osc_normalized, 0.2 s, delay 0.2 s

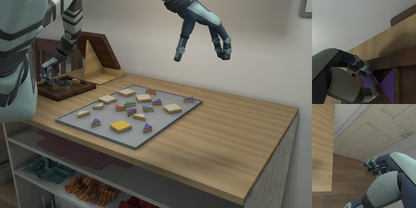R 481 -250 337, 0 0 -100, 100 0 0, 81, tips 13 -10 103, 18 89 104, 3 90 105, -11 90 102. L 157 626 40, -1 -1 -100, 96 -28 -1, 23, tips 12 -21 105, 21 -55 105, 5 -58 106, -8 -35 51. Base. Camera 196 -854 499, 28 88 -38, 96 -30 0

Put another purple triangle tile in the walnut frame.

[0.000, 0.000, 0.000, 0.000, 0.000, 0.000, -1.00, 0.000, 0.000, 0.000, 0.000, 0.000, 0.000, 0.000, 0.000, 0.000, 0.000, 0.000, 0.000, 0.000, 0.000, 0.000, 0.000, 0.000, 0.000, 0.35, 0.000, 0.007, 0.001, 0.002, -0.011, 0.001, -0.001, -0.008, 0.001, 0.000, 0.000, 0.000, 0.000, 0.000, 0.000]
